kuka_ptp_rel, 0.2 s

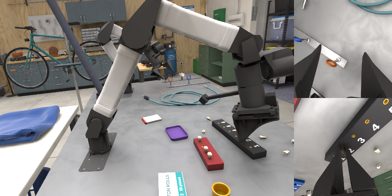R joints -4 31 83 53 96 26, 479 -329 37, 21 -12 -97, 51 86 0, 11. L joints -27 -27 144 39 64 91, 318 302 95, 53 -22 -82, -81 -42 -41, 75. Camera 257 -786 326, -7 94 -32, 100 4 -9

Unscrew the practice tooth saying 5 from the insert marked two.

R: PTP_REL {A1 -0.04, A2 -0.40, A3 0.71, A4 -1.70, A5 -5.32, A6 -23.59}
R: GRIP(7.1)
